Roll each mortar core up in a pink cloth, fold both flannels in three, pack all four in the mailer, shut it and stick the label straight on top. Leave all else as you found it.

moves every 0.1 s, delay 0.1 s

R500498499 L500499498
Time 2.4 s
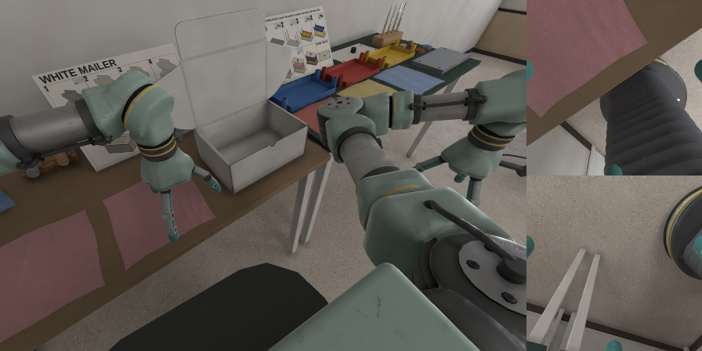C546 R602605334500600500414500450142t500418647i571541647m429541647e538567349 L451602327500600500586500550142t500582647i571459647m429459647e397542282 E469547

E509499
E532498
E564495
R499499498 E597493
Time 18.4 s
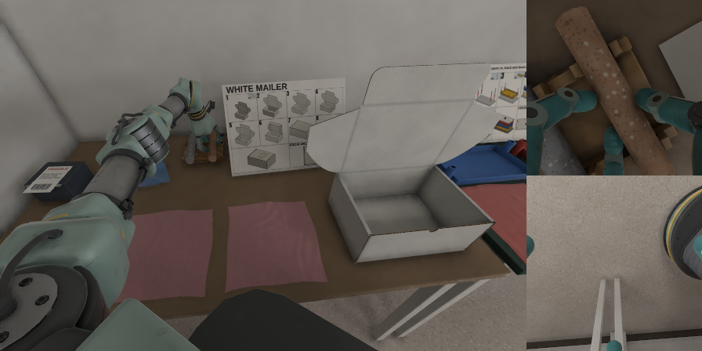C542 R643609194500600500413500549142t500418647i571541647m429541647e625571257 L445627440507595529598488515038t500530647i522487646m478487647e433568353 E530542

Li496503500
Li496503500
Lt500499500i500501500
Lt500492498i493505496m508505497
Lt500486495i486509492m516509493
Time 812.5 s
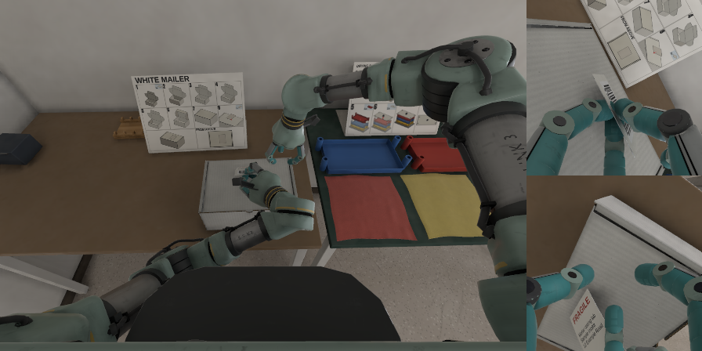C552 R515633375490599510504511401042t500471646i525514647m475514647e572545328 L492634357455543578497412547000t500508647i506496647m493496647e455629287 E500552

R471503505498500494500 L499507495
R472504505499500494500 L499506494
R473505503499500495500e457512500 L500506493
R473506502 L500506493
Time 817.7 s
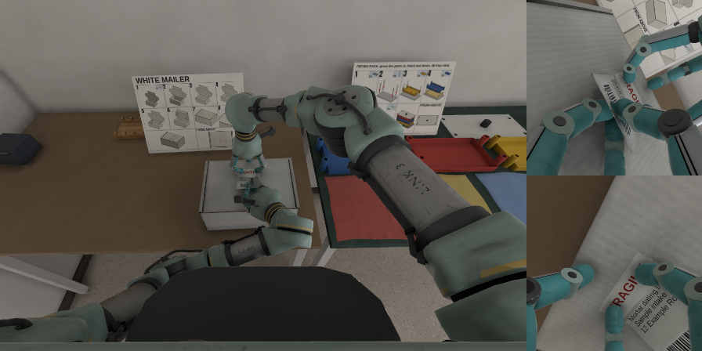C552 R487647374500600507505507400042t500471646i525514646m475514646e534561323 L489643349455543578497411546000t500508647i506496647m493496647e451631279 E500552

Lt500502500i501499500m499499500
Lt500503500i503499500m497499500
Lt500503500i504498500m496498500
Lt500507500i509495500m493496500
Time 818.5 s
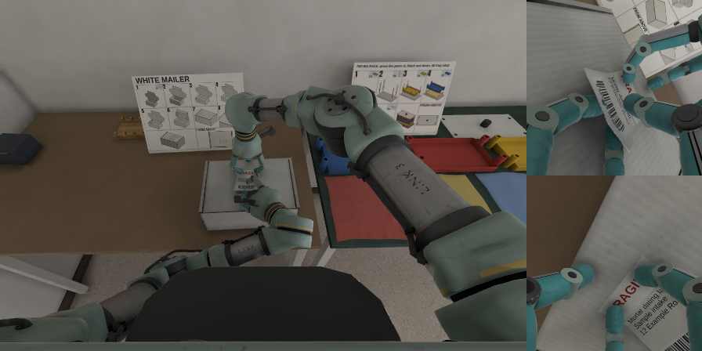C552 R487647373500600507505507400041t500471646i524515647m475515646e534561323 L489643349455543578497411546023t500519647i516489646m483490647e451631279 E500552

Ri502499500 L500498497m501501500
Rm500499500 L500498496i503500500m501501500
Ri503499500 L500498494i502501501
L501498492i501502501
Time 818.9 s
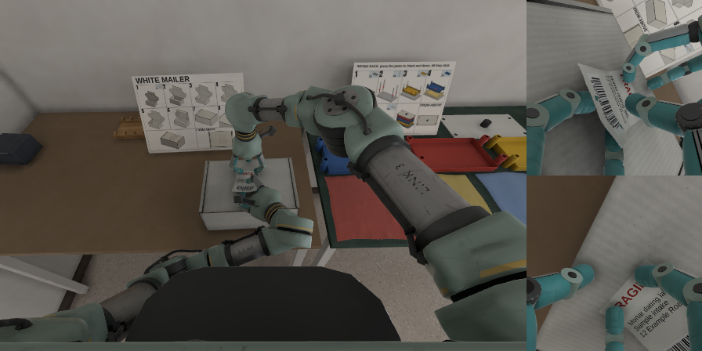C552 R487647374500600507505507400042t500471646i524515646m474515646e534561323 L489643349455543579497411546027t500520646i521487646m482490647e451631279 E500552

R501500498 L501498491i500502501
L502498491i496502500
Ri502500501m500499501 L501499492
L501499492
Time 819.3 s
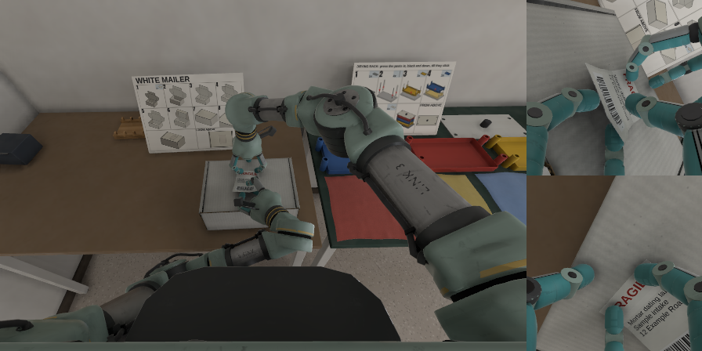C552 R487647374500600507505507400042t500471646i525514646m475514646e534561323 L489643346455543579497411546026t500520646i521489647m483490647e451632277 E500552

L501499492
L502499493
L501499495
Ri501501501
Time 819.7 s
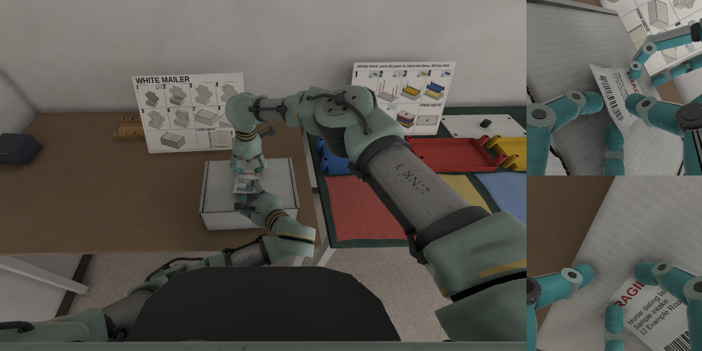C552 R487647374500600507505507400042t500471646i526514647m475514647e534561323 L490643344455543578497411546024t500520646i518490647m483490647e452633275 E500552

hold
hold
hold
R501499499
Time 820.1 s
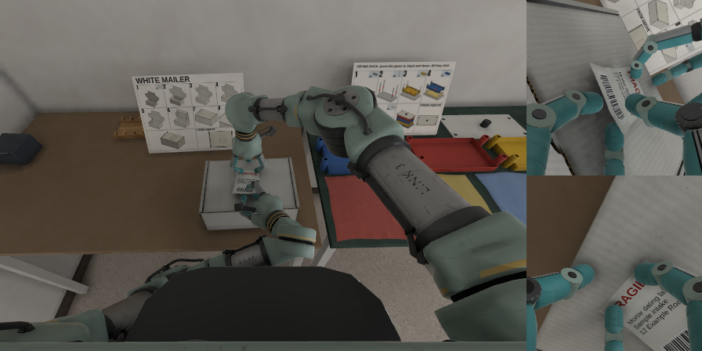C552 R487647374500600507505507400042t500471646i525514647m475514647e534561323 L490643343455543579497411546024t500520646i518490647m483490647e452633275 E500552

R501499499500499499500 L501499500
R501499500500498499500m500501500 L502499501
R501500500500497500500i501501500 L504498503
R501500501501496500500 L505498504
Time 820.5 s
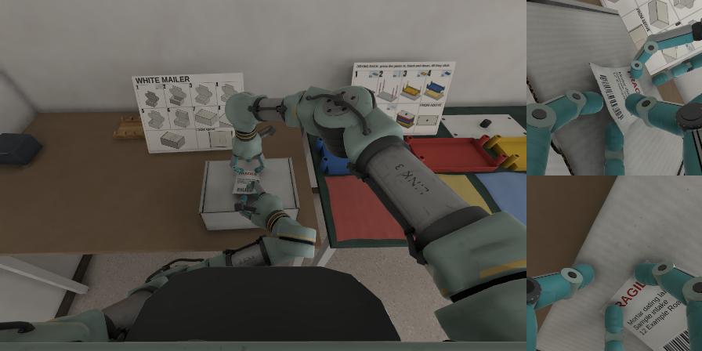C552 R487647374500600507506507400042t500471646i525515647m475514647e534561323 L490643344455543578497411546024t500520646i518490647m483490647e452633275 E500552

R501499502501496500500 L505498504
R502499502500496500500m500499500 L505499504
R502499502500496500500 L504499504
R501499502500496500500m501499500 L504499504
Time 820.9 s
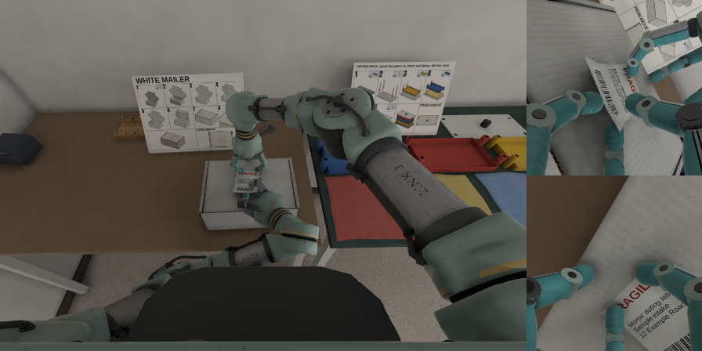C552 R488647375500600507510507401043t500471646i526515647m475515647e533562323 L492643345455543578497411546024t500520646i518490647m483490647e454632276 E500552

R501499501501497500500i500499500 L504498503
R500499500501497500500m501499500
L502499500
L501499500
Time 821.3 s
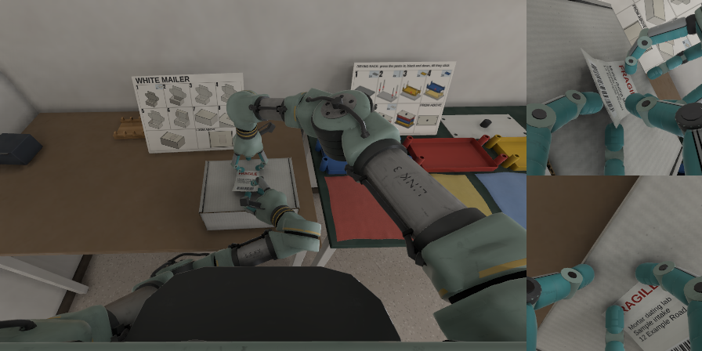C552 R488647376499600507514507401043t500471646i526515647m475515647e533563323 L493643347455543578497411546024t500520646i518490647m483490647e455631277 E500552

Ri499500500
hold
hold
L499499498500503499500
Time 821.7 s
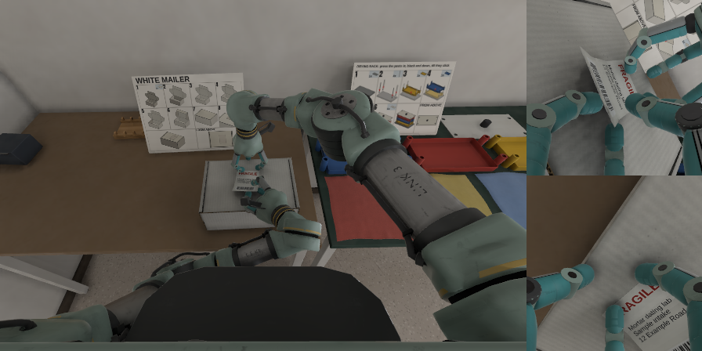C552 R488647376499600507515507401042t500471646i525515647m475515647e533563323 L493643347455543578497411546024t500520646i518490647m483490647e455631278 E500552

L497499498500505498500
Rm500499499 L494499498499508497500
L492499499499511496500e468496512
L492499499499512495500e462494514
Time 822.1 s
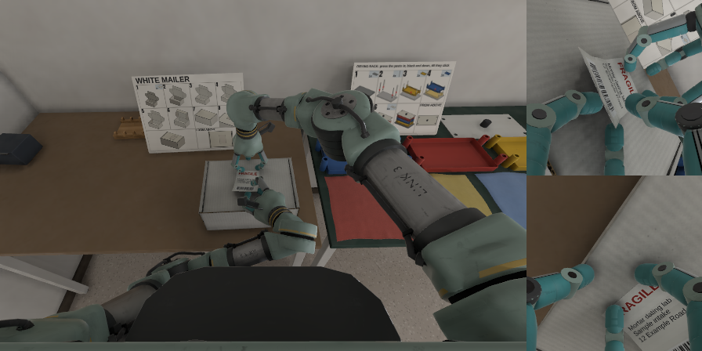C552 R488647376499600507515507401041t500471646i525515647m475514647e533563323 L492643347460544580497412547024t500520646i518490647m483490647e451631278 E500552

Rm499500500 L492499498499513495500
Rm499501501 L492499498499513494500
L491499498499513494500
R501499498 L491500499499513495500
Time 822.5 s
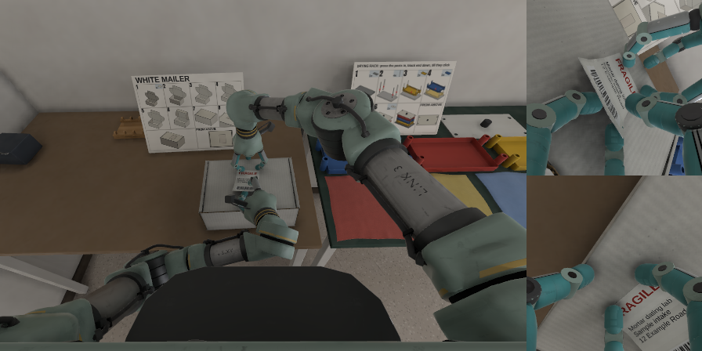C552 R488646376499600507515507401042t500471646i525515647m475514646e533562323 L490643347475547585499412548024t500520646i518490647m483490647e438629282 E500552

L492499499499513495500
L492499499499513495500
L492499498499513495500
L493499499499511495500
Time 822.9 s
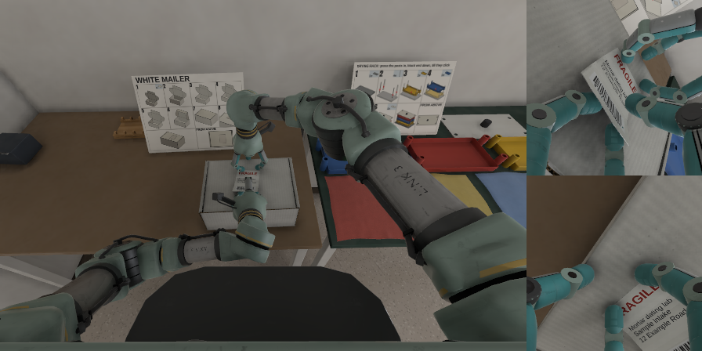C552 R488646376499600507515507401041t500471646i525515647m475514646e534562323 L488643347492549587501413549024t500520646i518490647m483490647e424624286 E500552

L495499499499508496500
L498499499499505498500
Ri500500499 L500499499
hold
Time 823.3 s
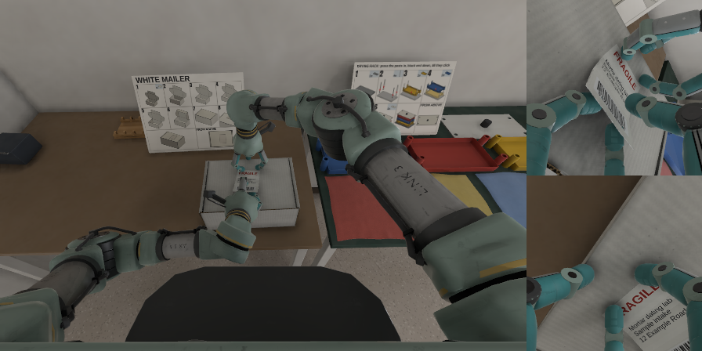C552 R488646376499600507515507401041t500471646i525515647m475514646e534562323 L486643346504550587502413550024t500520646i518490647m483490647e414618288 E500552

Rm499501501
hold
Ri500500501m499502501
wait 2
Rm498502501 L502499500
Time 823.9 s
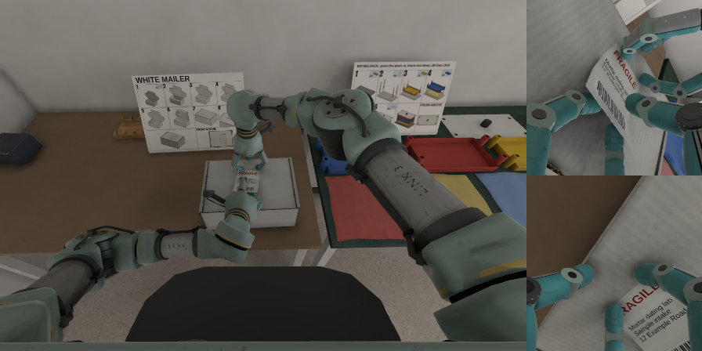C552 R488646376499600507515507401041t500471646i525515647m476514647e534562323 L486643346505550586503413550024t500520646i518490647m483490647e414618288 E500552

hold
hold
hold
Lt500497500i496502500m504502500
Lt500490500i491505500
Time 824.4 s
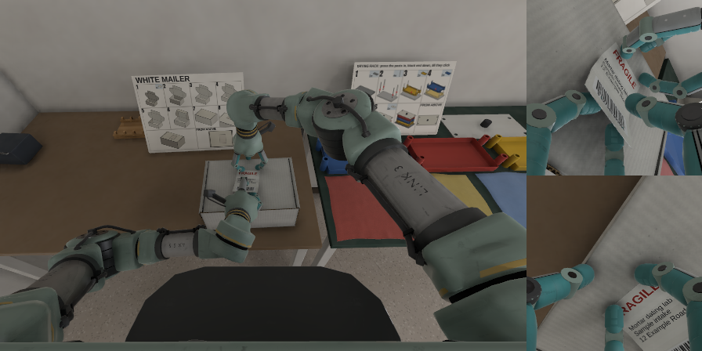C552 R488646376499600507515507401041t500471646i525515647m475514647e534562323 L486644347505550586503413550024t500520646i518490647m483490647e414618288 E500552

Lt500496500i495502500m505503500
Lt500495500i495503500m505503500
Lt500497500i497502500m505503500
Rm497503501 Lt500497499i496502498m503502498
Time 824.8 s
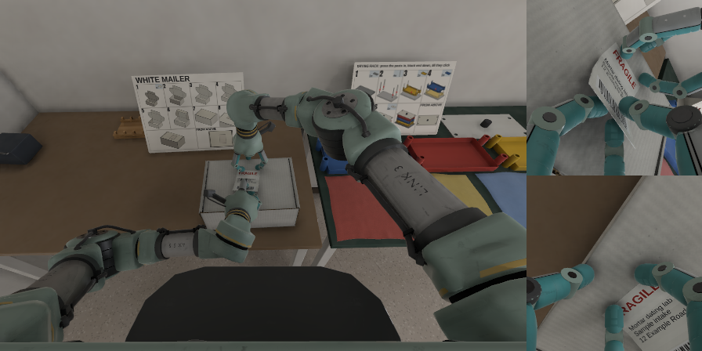C552 R488646376499600507515507401041t500471646i525515647m475514647e534562323 L486643347505550586503413550011t500513646i512493647m488493647e414618288 E500552

Lt500495498i493504497m505503497
Lt500499500i499500500m501500500
Lt500499500i498501500m502501500
Lt500497498i496503497m504502498
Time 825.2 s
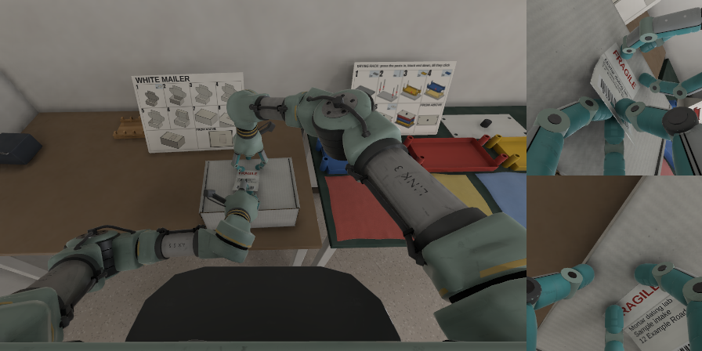C552 R488646376499600507515507401042t500471646i525515647m475514647e534562323 L486644347505550586503413550003t500510646i508495646m492495645e414618288 E500552

Li496503498
Lt500497499m503502499
Lm503502499
Li496502498
